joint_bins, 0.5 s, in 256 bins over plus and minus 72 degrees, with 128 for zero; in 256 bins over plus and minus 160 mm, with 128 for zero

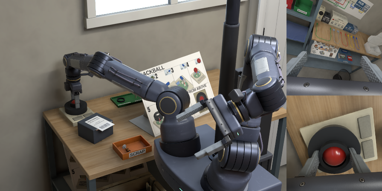R joints 51 58 -57 44 45 74 100, 260 -772 68, 0 0 -100, 11 99 0, 58. L joints 60 -33 9 105 54 75 127, 347 332 520, 84 -29 -45, -10 -91 40, 110. Torso joints 589. Base. Camera 943 1181 1172, -42 -78 -46, -88 48 0

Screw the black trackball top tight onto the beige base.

128 128 128 128 128 128 126 168 128 128 128 128 128 128 128 255 128 128 128 128
